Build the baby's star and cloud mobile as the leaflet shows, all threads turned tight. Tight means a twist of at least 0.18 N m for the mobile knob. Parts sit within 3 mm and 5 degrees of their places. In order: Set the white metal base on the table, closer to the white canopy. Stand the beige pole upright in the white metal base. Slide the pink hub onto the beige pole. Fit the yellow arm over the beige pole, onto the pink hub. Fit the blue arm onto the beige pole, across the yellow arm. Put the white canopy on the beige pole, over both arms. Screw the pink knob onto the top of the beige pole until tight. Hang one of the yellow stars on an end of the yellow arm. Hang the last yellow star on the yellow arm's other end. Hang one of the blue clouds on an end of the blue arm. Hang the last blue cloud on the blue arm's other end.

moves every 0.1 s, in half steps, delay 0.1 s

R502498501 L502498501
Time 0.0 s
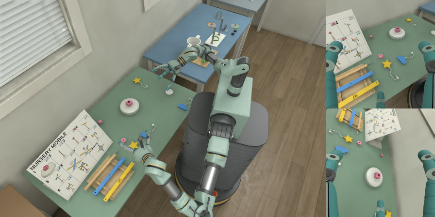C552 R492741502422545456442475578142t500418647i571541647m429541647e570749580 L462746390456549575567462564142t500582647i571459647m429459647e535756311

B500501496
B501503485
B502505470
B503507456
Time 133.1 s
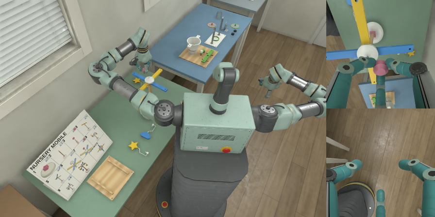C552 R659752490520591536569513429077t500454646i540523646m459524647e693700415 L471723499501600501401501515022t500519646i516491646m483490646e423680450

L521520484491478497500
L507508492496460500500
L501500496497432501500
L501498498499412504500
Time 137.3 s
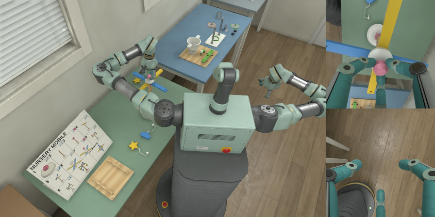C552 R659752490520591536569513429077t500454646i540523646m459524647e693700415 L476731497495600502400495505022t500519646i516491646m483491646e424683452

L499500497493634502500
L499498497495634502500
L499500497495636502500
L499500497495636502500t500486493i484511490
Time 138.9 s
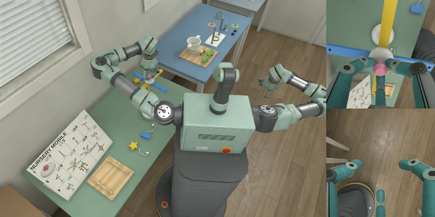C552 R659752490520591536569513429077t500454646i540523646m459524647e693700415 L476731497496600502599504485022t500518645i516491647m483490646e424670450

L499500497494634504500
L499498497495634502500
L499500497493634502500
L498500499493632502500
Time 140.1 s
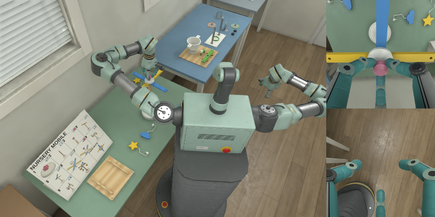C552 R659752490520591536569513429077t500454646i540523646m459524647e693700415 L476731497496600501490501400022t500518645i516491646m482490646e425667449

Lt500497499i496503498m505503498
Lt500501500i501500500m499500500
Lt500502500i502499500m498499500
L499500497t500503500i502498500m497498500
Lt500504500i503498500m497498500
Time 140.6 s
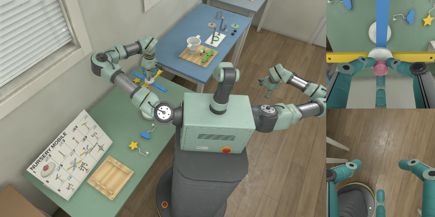C552 R659752490520591536569513429077t500454646i540523646m459524647e693700415 L476731497496600501490501400026t500521646i518490647m480489646e425667449

Lt500505500i506497500m496497500
Lm498498500
Lt500503500i503498500
hold
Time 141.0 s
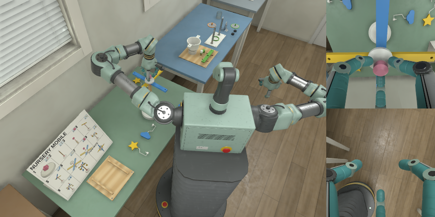C552 R659752490520591536569513429077t500454646i540523646m459524647e693700415 L476731497496600501490501400037t500526646i523487647m477487646e425667449

L499496497500496500500
L499496497502478501500
L499498497503454499500
L499498497503422499500
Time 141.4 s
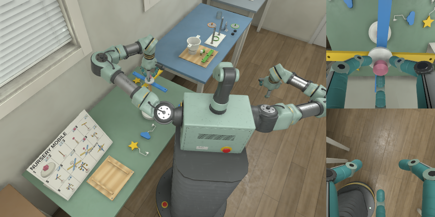C552 R659752490520591536569513429077t500454646i540523646m459524647e693700415 L475731497495600502502502400037t500527646i523486647m477487646e425667449

L499498497505396498500
L501498498505380498500
L501498498507374498500e502508505
L499498497505372498500
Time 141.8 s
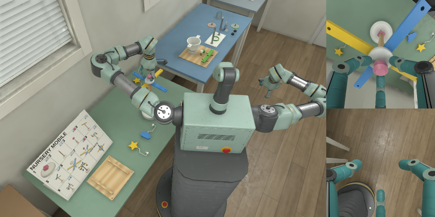C552 R659752490521591536569513429077t500454646i540523646m459524647e693700415 L476731497495600502570504429037t500527646i523486647m477487646e425669449

L499498497507370498500
L499498497505370498500
L501498498505372498500
L501498498505372498500
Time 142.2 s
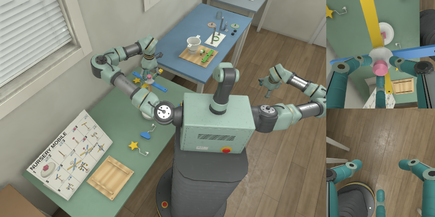C552 R659752490520591536569513429077t500454646i540523646m459524647e693700415 L476731497496600501599504489037t500527646i523486647m477487646e424671450

L499498497507372498500
L499498497507370498500
L499498497507370498500
L499498497505372498500
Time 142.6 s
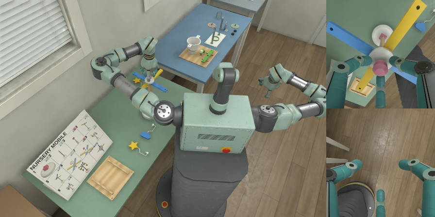C552 R659752490520591536569513429077t500454646i540523646m459524647e693700415 L476731497496600502579502561037t500527646i523486647m477487646e424674450

L499498497505372498500e504508508
L499498497505372498500
L501496498507372498500
L501498498507372498500
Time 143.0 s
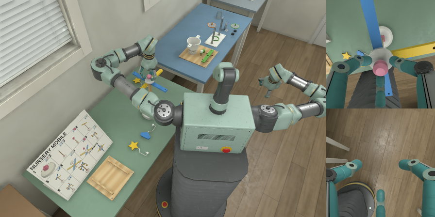C552 R659752490520591536569513429077t500454646i540523646m459524647e693700415 L476731497496600502505498600037t500527646i523486647m477487646e424676451

L499498497505372498500
L499498497505370498500
L499498497505370498500
L499498497505370498500
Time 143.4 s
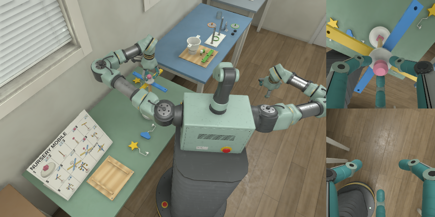C552 R659752490520591536569513429077t500454646i540523646m459524647e693700415 L476731497496600502441496581037t500527646i523486647m477487646e424679451

L499498497505372498500
L499498497505372498500
L499498497505372498500
L499498497505372498500
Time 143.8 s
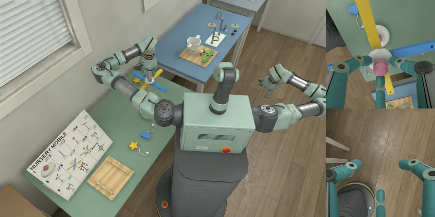C552 R659752490520591536569513429077t500454646i540523646m459524647e693700415 L475731497496600501401496516037t500527646i523486647m477487646e423683452

L501498498504372500500e504512508
L501498498504372500500
L501498498506374500500
L499498497505392498500
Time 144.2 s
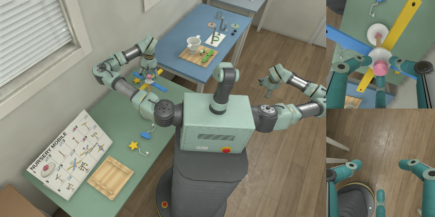C552 R659752490520591536569513429077t500454646i540523646m459524647e693700415 L475731497495600501418497443037t500527646i523486647m477487646e424685453

L499498497505416498500
L499496497503450499500
hold
hold
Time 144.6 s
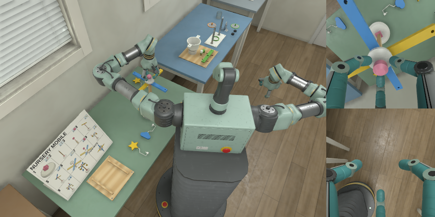C552 R659752490520591536569513429077t500454646i540523646m459524647e693700415 L475731497496600501445499417037t500527646i523486647m477487646e424687453

hold
hold
Lt500493501i492505500m507504501
Lt500489501i490506500m510506501
Lt500492500i493504500m507504500
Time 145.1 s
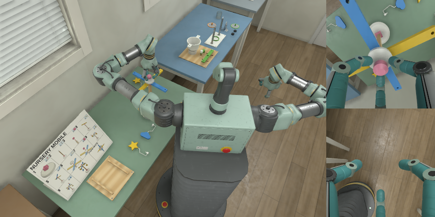C552 R659752490520591536569513429077t500454646i540523646m459524647e693700415 L475731497495600501445499417026t500521647i518489647m482489647e424687453

Lt500496498i494504497m506504497
Lt500492495i487508492m513508492
Lt500486492i481511488m519511488
L499498497500510500500t500485493
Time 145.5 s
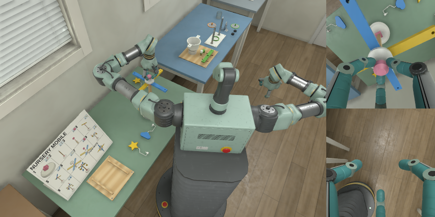C552 R659752490521591536569513429077t500454646i540523646m459524647e693700415 L475731497495600501445499417022t500520646i516491646m483491646e424687453

L499496497500532500500
L499496497497562501500
L499496497496592500500
L501496498495614502500
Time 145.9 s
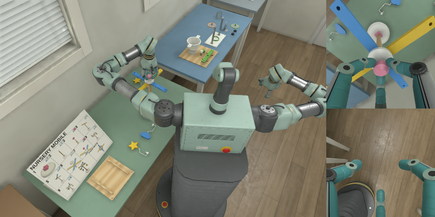C552 R659752490520591536569513429077t500454646i540523646m459524647e693700415 L475731497496600501422497437022t500519646i516491646m483491646e424686453

L501496498495624502500
L501496498495628502500
L499496497495628502500
L499496497495628502500
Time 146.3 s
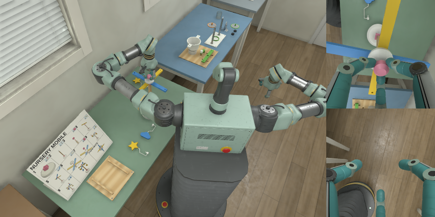C552 R659752490521591536569513429077t500454646i540523646m459524647e693700415 L475731497496600502402495517022t500520646i516491646m483491646e424683452

L499496497495628502500
L500498496493630502500
L499498497495630502500
L499496497495628502500e504476500
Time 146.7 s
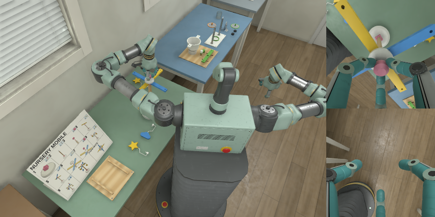C552 R659752490521591536569513429077t500454646i540523646m459524647e693700415 L475731497496600501434496575022t500519646i516491646m484491646e423680451

L501496498495628502500
L501496498495628502500
L501498498495628502500
L499498497495628502500
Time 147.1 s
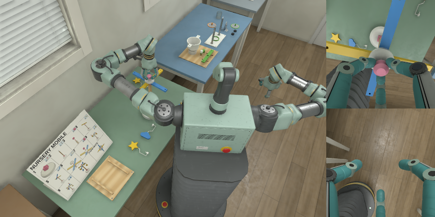C552 R659752490521591536569513429077t500454646i540523646m459524647e693700415 L476731497496600502505499600022t500519646i516491646m484491646e424677451

L499496497494630504500
L499496497495630502500
L501496498495630502500
L499498497495628502500
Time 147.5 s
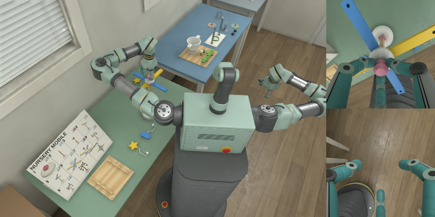C552 R659752490520591536569513429077t500454646i540523646m459524647e693700415 L476731497496600501573502568022t500519646i516491646m484491646e424674450

L499498497495628502500
L500498496495628502500
L501496498495628502500
L499496497495628502500e508478501
